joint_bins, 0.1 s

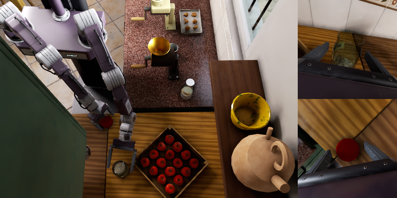R joints -51 91 44 6 31 -17, 396 255 28, 11 23 -97, 89 -45 0, 100. L joints 31 100 56 136 52 17, 655 379 83, 94 -8 -34, -8 -100 0, 110. Torso joints 866. Camera 801 544 1403, -38 -4 -92, -9 100 0

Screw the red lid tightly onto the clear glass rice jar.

128 132 122 127 130 130 232 127 133 115 125 122 135 255 128
